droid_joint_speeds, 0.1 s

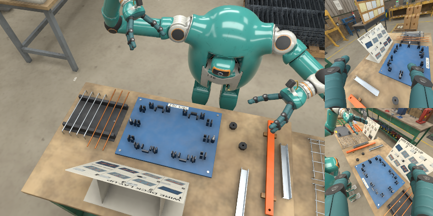R joints 22 90 61 116 -52 95 -95, 302 -312 445, 53 60 -60, 81 -58 14, 126, tips 0 -75 146, 12 74 147, -12 74 147. L joints 53 60 4 123 -90 71 -104, 477 149 331, 51 -76 -41, -86 -44 -26, 126, tips 0 75 145, 12 -74 147, -12 -74 147. Torso joints 456. Base. Camera 1007 -54 1045, -55 -17 -82, -24 97 -4

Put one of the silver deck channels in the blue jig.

[0.14, -0.16, -0.72, 0.00, -0.19, -0.05, -0.08, 0.00, 0.000, 0.000, 0.000, 0.000, 0.000, 0.000, 0.000, 0.000, 0.000, -0.29, -0.02, -0.40, -0.27, 0.04, -0.26, -0.26, 0.00, 0.000, 0.000, 0.000, 0.000, 0.000, 0.000, 0.000, 0.000, 0.000, 0.074, 0.000, 0.000, 0.00]
